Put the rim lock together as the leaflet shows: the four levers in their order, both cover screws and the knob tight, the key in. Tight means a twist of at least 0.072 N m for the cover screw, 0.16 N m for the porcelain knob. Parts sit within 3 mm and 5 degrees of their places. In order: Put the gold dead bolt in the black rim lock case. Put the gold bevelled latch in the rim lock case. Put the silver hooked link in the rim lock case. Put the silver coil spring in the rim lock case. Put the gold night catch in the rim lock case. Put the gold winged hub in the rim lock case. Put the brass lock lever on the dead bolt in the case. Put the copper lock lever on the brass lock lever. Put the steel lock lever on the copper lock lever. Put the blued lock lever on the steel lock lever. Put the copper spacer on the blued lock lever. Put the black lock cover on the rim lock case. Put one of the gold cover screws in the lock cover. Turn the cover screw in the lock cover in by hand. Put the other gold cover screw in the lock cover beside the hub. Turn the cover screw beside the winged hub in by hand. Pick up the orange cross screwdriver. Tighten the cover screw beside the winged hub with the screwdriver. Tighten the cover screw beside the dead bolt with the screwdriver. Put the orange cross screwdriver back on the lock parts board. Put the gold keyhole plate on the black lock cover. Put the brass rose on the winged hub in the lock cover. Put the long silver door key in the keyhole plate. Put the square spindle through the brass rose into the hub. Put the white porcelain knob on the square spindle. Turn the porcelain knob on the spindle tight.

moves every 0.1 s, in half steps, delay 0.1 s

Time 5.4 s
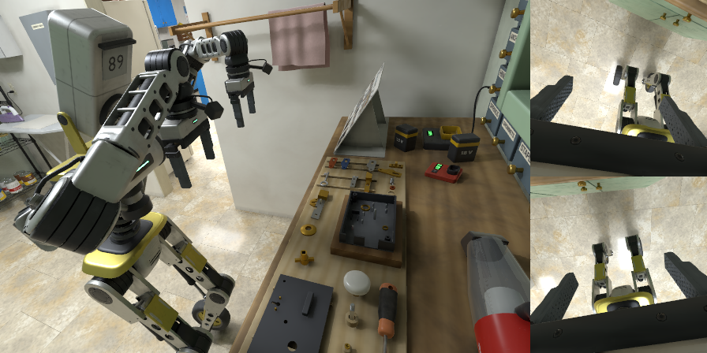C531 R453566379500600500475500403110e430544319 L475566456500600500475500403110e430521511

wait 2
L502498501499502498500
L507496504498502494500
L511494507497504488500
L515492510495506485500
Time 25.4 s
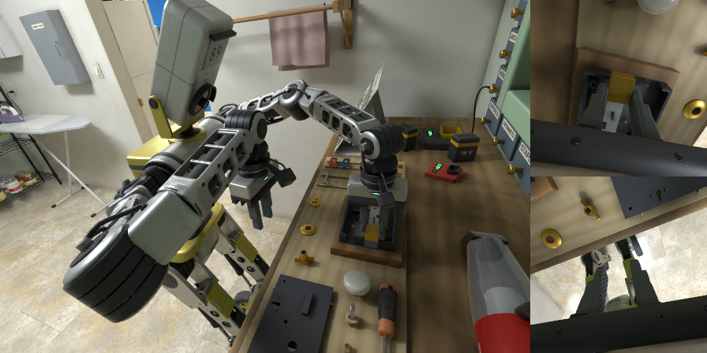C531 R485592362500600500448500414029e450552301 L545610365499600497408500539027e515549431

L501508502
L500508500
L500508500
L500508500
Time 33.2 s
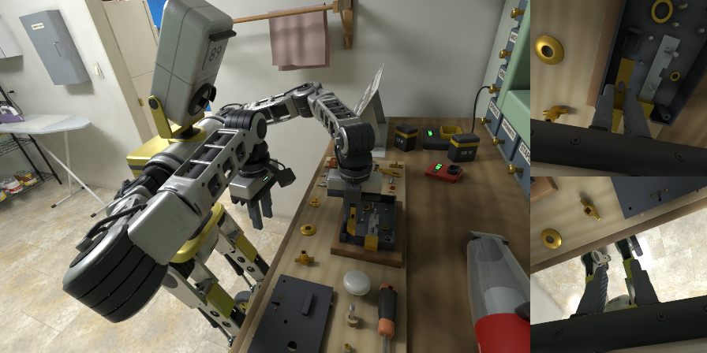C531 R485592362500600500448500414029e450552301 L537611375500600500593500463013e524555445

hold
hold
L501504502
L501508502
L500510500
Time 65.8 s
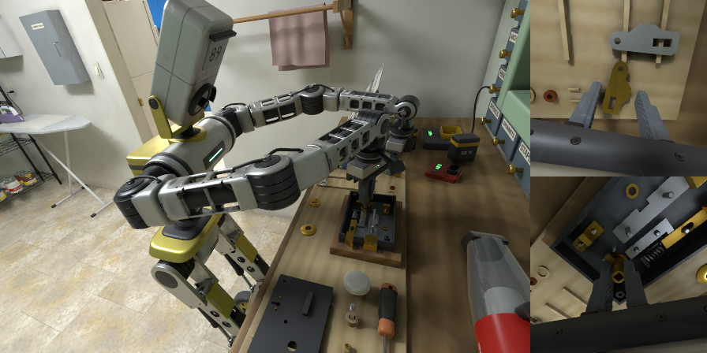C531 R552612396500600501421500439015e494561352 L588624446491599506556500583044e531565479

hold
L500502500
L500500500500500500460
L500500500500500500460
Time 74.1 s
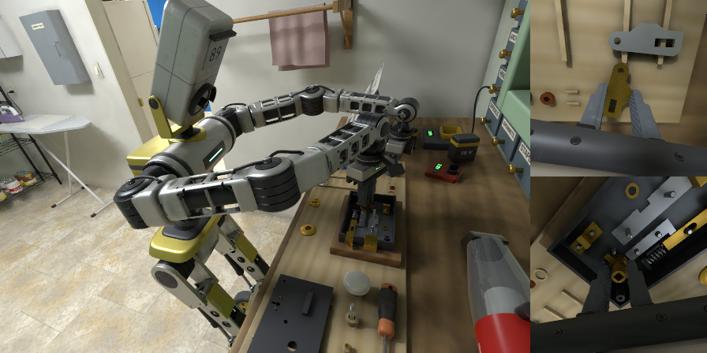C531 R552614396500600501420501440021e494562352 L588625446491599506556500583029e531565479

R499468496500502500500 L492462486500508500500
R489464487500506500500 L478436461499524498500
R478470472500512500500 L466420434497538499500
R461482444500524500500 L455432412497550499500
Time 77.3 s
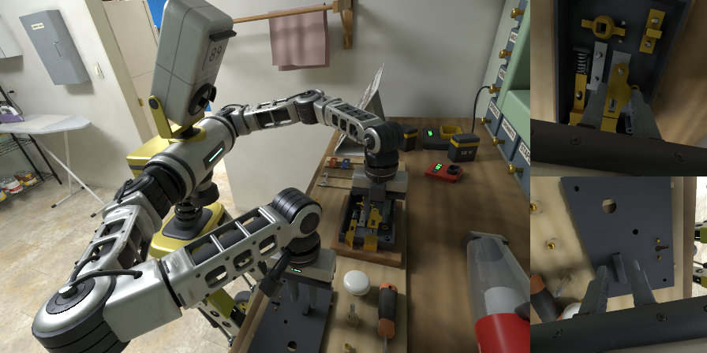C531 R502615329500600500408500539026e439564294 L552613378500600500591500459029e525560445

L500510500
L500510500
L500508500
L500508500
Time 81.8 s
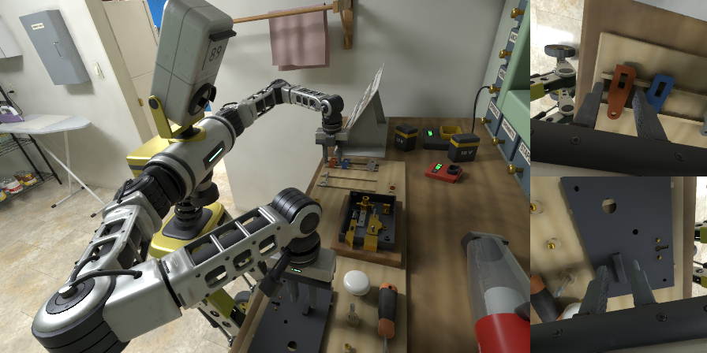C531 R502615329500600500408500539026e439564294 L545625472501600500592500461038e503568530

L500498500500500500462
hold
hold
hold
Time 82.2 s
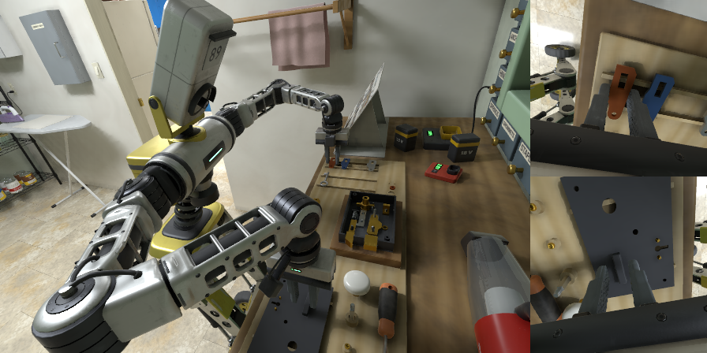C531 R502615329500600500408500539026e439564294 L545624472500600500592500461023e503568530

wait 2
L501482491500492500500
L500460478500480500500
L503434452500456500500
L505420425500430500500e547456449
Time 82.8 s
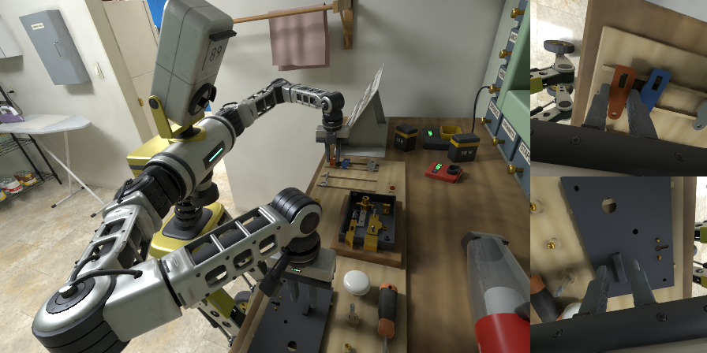C531 R502615329500600500408500539026e439564294 L546620470500600500595500468023e505567529

L507438407500412500500e554450434
L506466401500404500500
L507488398500402500500
L507498396498400501500
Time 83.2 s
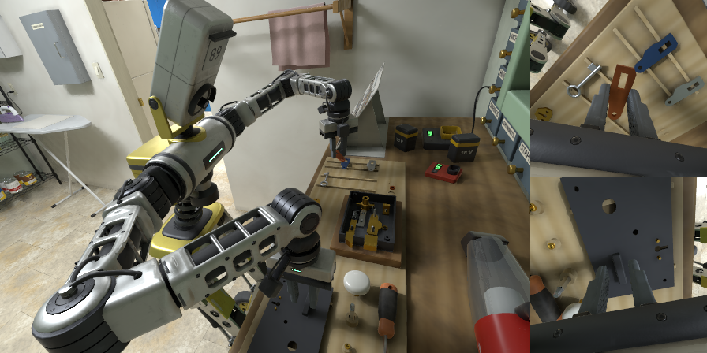C531 R502615329500600500408500539026e439564294 L547607451500600501596500528023e516558516

L507500396499400498500
L507500398499400498500e532474410
L507500398499400498500e524474409
L507500396499400498500e520480404
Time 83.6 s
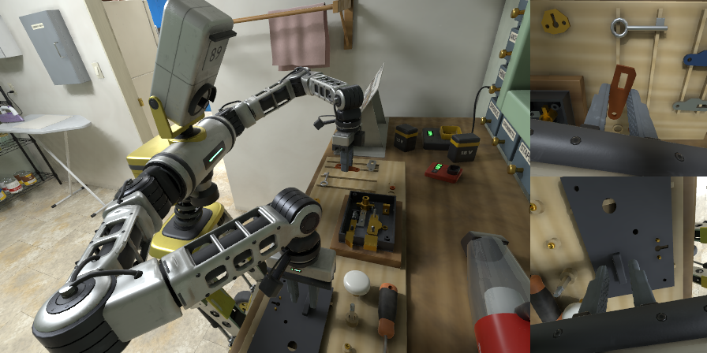C531 R502615329500600500408500539026e439564294 L548607428500600501551499586023e525553496

L507500396499400498500e515486400
L507500398499402498500e506488401
L507500398497402499500e499492399
L506500399498400501500
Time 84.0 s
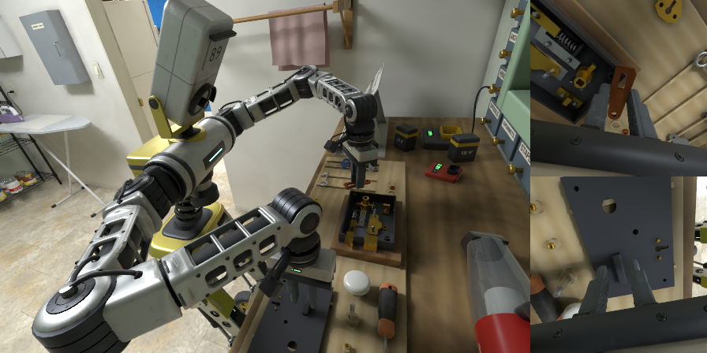C531 R502615329500600500408500539026e439564294 L550607406500600501478499598023e528549474

L506500401500402500500
L506502405499410498500
L504510428499430498500
L504516455499454498500
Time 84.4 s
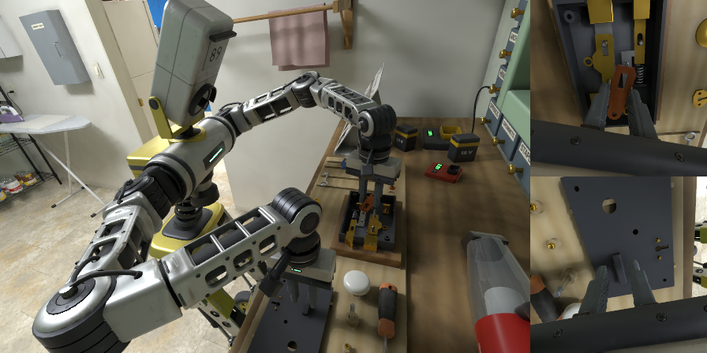C531 R502615329500600500408500539026e439564294 L551607386499600501424499565023e525549451

L503510480500478500500
L500504496500494500500
L500500500
hold
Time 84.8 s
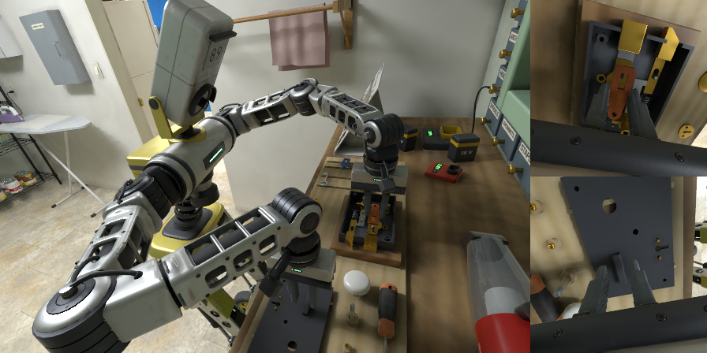C531 R502615329500600500408500539026e439564294 L551609378500600500408500540023e523552444

hold
hold
L500504500
L500508500
L500512500
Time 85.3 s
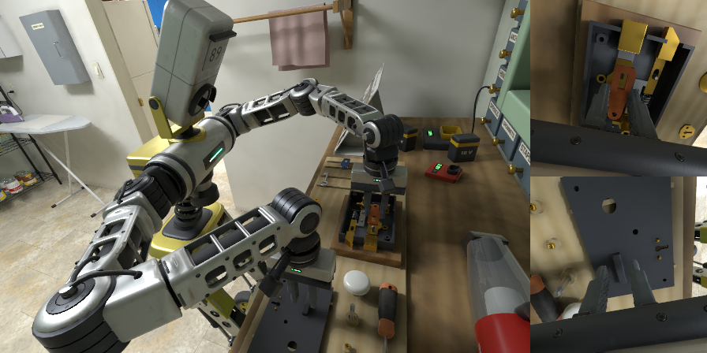C531 R502615329500600500408500539026e439564294 L551610378500600500408500540023e523552444

L500510500
L500510500
L500510500
L500510500
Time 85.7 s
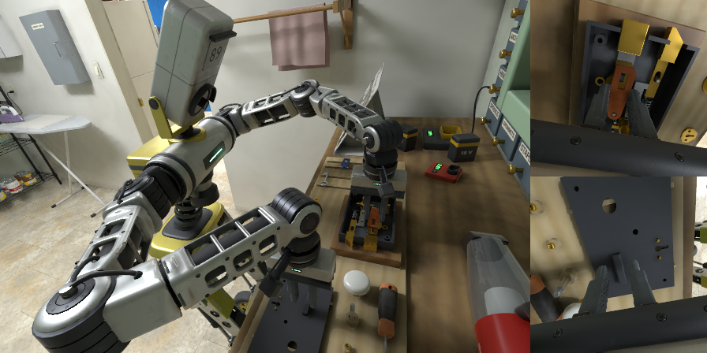C531 R502615329500600500408500539026e439564294 L551612378500600500408500540023e523553444

L500510500
L500510500
L500510500
L500510500
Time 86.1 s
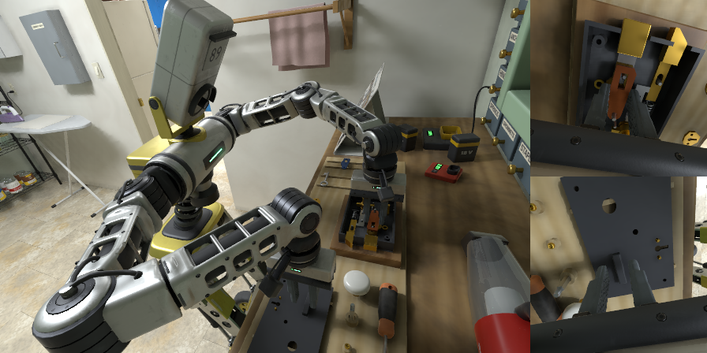C531 R502615329500600500408500539026e439564294 L551615378500600500408500540023e523554444

L500510500
L500510500
L500510500
hold
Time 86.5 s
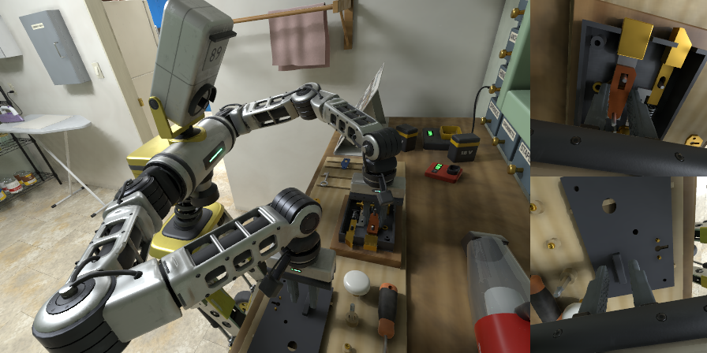C531 R502615329500600500408500539026e439564294 L551617378500600500408500540023e524555444

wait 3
L500502500500500500515
L500502500500500500506
hold
hold
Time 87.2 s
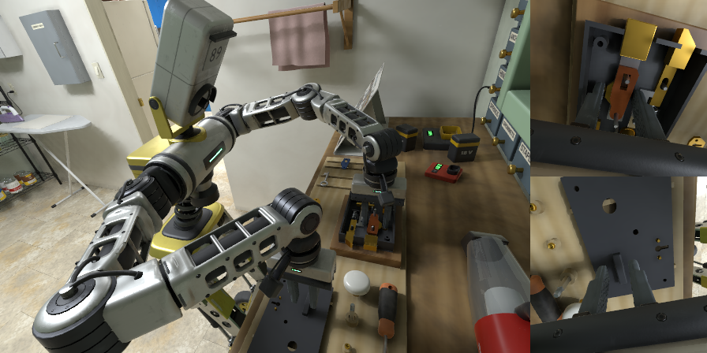C531 R502615329500600500408500539026e439564294 L551617377500600500408500540029e524555444

L500490504500502500500
L502472506500506500500
L508454520500524500500
L514450546500550500500
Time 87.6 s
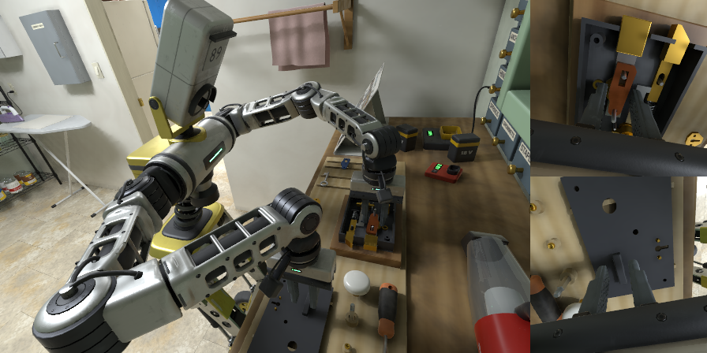C531 R502615329500600500408500539026e439564294 L551615378500600500409500542029e524554445

L521462569500574500513
L526482582501592502500
L528496588501600502500
L529500590500600500500
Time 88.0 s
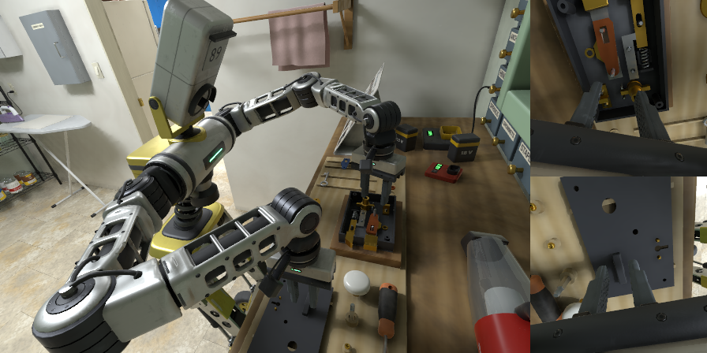C531 R502615329500600500408500539026e439564294 L555607392500600500442500581042e527550458

L527500590500600500500
L527500590502602499500
L527500590502602499500e498506572
L527500590501602502500e495506569
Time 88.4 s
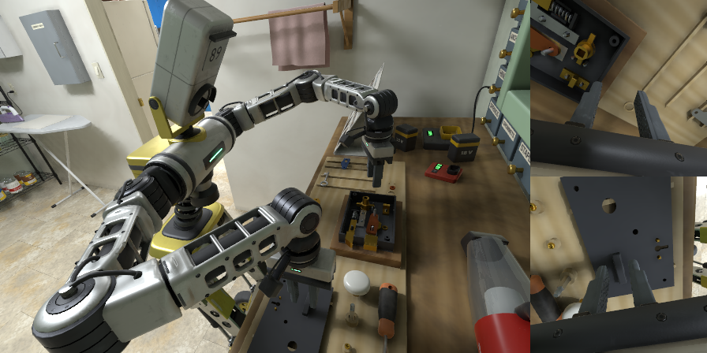C531 R502615329500600500408500539026e439564294 L562607412501600500514500599042e529553476

L527500590501602502500
L529502590500602500500
L529502590500602500500
L527502590502602499500
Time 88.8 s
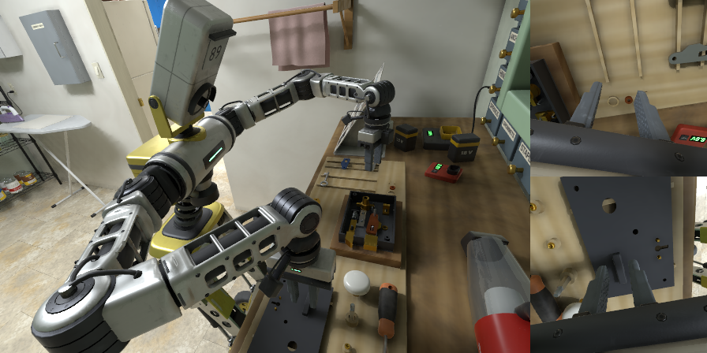C531 R502615329500600500408500539026e439563294 L568607431500600500579500561042e527555491

L527514590502600499500
L528534588500598500500
L525544574500584500500
L517540554500560500500
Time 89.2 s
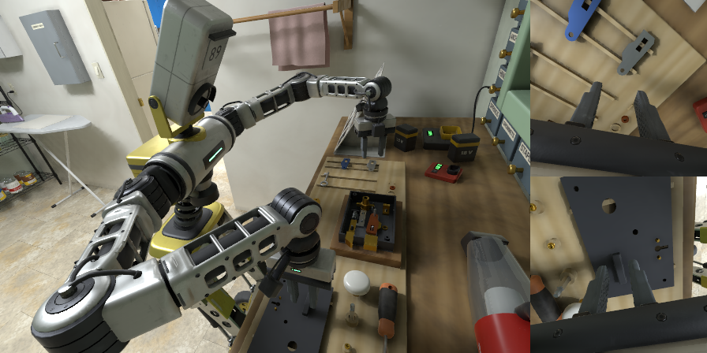C531 R502615329500600500408500539026e439563294 L573609449501600500600499499042e524560503

L508526531500536500500
L503512512
L501502502502504499500
hold
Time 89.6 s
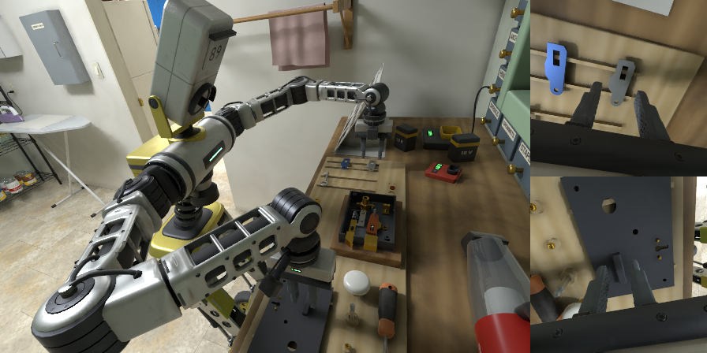C531 R502615329500600500408500539026e439563294 L576616459500600499592499461042e522563507

L501500497500500500500
hold
hold
L500506500
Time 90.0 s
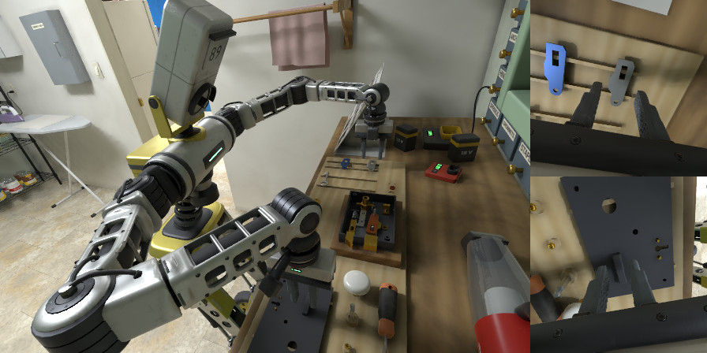C531 R502615329500600500408500539026e439563294 L577616459500600500592500460042e522563507

L500514500
L500528500
L500536500501498502500e501504497
L500530500e501504497
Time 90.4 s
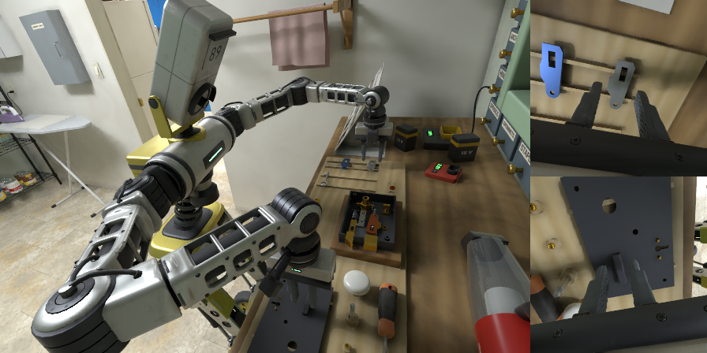C531 R502615329500600500408500539026e439563294 L577620459500600500592500460042e523565507

L499516498
L500510500
hold
L500500500
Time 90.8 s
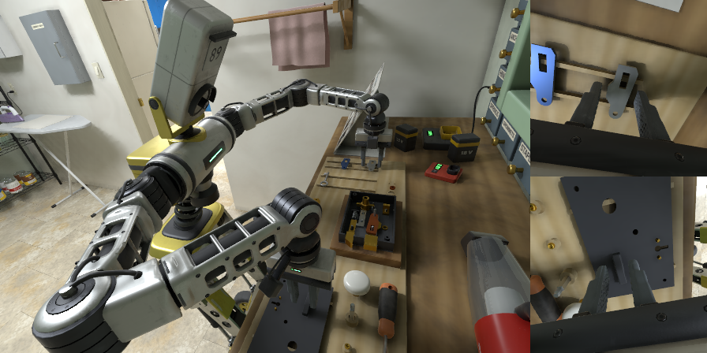C531 R502615329500600500408500539026e439564294 L577624459500600500592500461042e523566507

L500498500500500500460
L500500500500500500460
L500500500500500500464
hold
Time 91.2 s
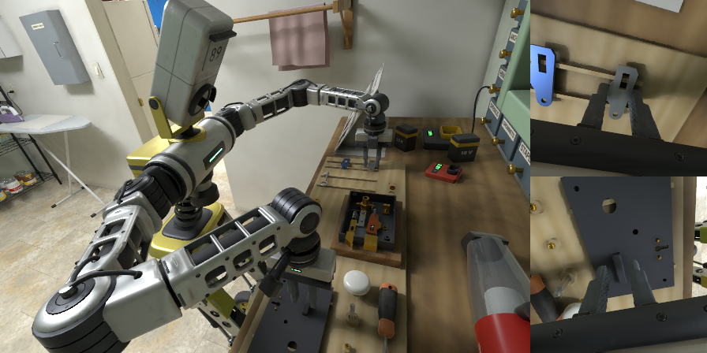C531 R502615329500600500408500539026e439564294 L577624459500600500592500461027e523566507

hold
hold
L497482493500492500500
L495458483500480500500
L488432458499456498500
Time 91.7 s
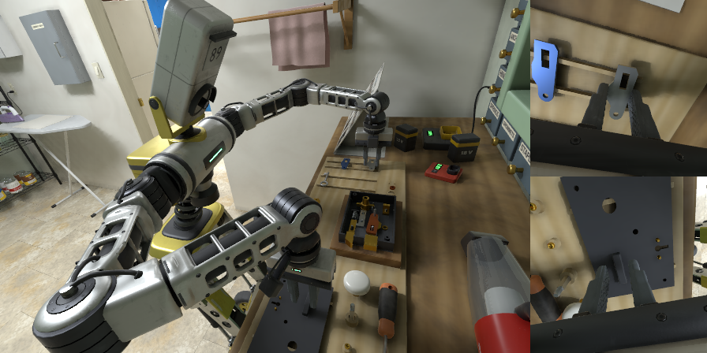C531 R502615329500600500408500539026e439564294 L576622458500600500594500465027e523565506

L481422434500430500500
L475438420500414500500
L475466413500404500500
L474486411500400500500e515476445
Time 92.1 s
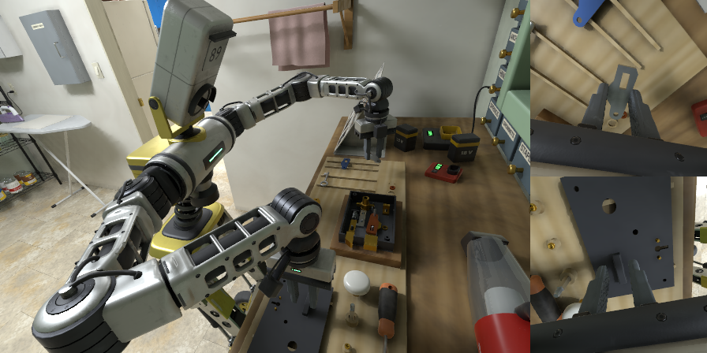C531 R502615329500600500408500539026e439564294 L572608443500600500598500519027e525559500

L474496411500400500500e513478441
L474500411500400500500e511484440
L475502413500400500500e509488436
L474500411499400498500
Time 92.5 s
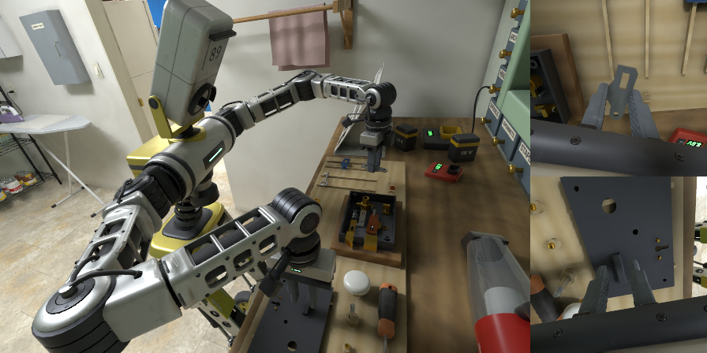C531 R502615329500600500408500539026e439564294 L566607424500600501558500581027e528554487

L474500411499400498500
L472500412500400500500
L474500411498402501500
L474500411497402499500
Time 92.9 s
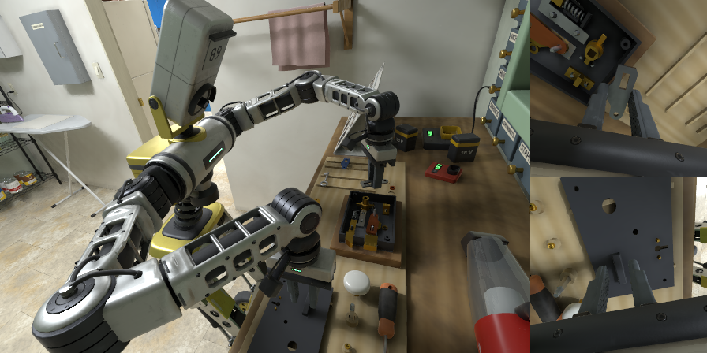C531 R502615329500600500408500539026e439564294 L560607404500600501487499599027e529552471

L474500411500400500500
L473500414500402500500
L475502420500408500500
L480508439499430498500
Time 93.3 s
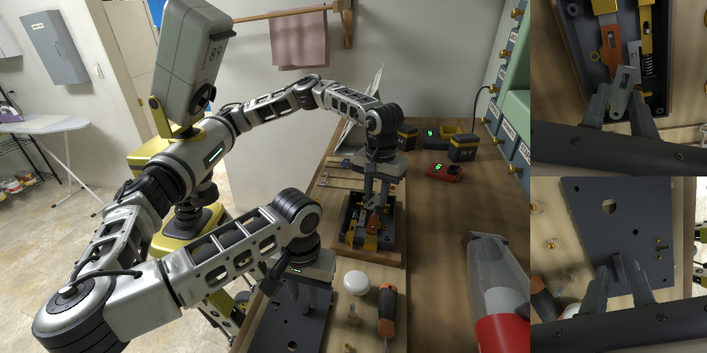C531 R502615329500600500408500539026e439564294 L554607385500600500424500565027e526551453

L488516459500454500500
L495512481500478500500
hold
hold
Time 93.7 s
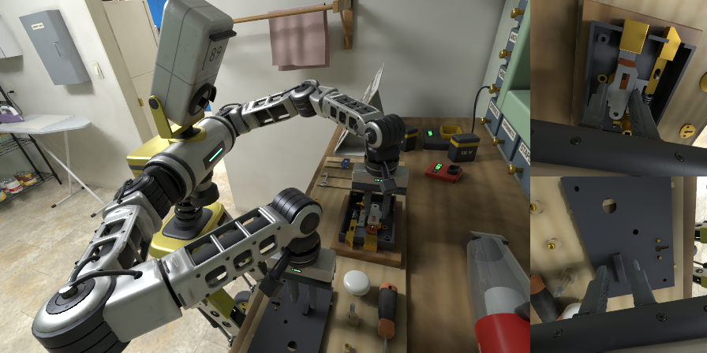C531 R502615329500600500408500539026e439564294 L552610377500600501408500540027e523553443

hold
hold
L500504500
L500508500500502500500
L500510500
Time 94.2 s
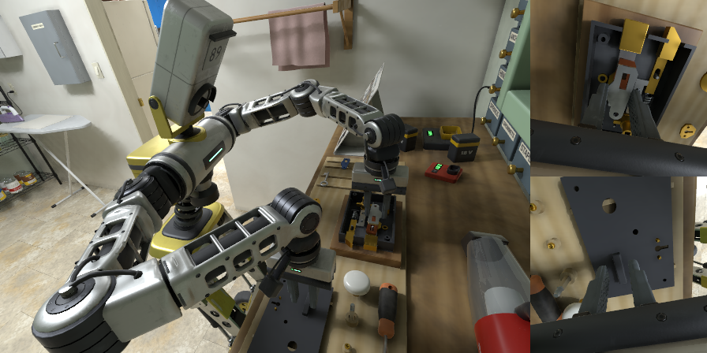C531 R502615329500600500408500539026e439564294 L552610377500600500408500540027e523553444

L500510500
L500510500
L500512500
L498512501
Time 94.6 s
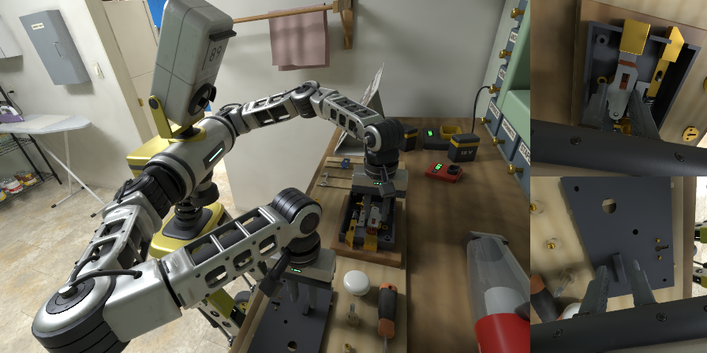C531 R502615329500600500408500539026e439564294 L552612377500600500409500541027e523554444

L500510500
L500510500
L500510500
L501510502
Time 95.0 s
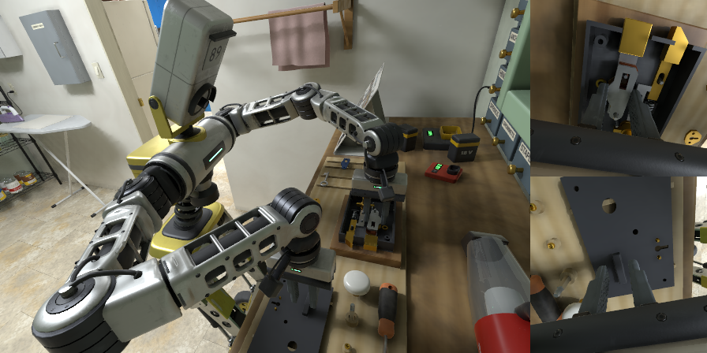C531 R502615329500600500408500539026e439564294 L551614377500600500409500541027e524555444

L501508502
L500506500
hold
hold
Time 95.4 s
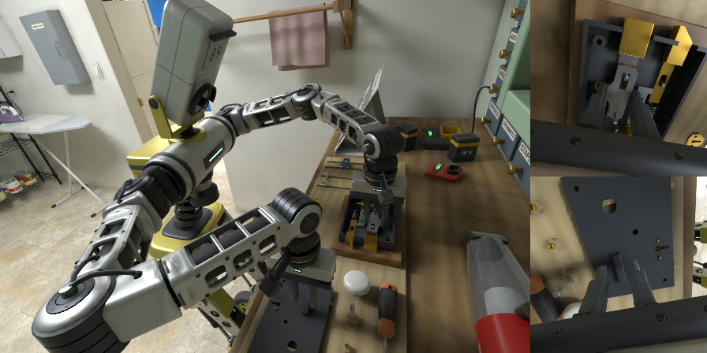C531 R502615329500600500408500539026e439564294 L552616378500600500409500541027e524555444

L500502500500500500515
L500502500500500500506
hold
hold
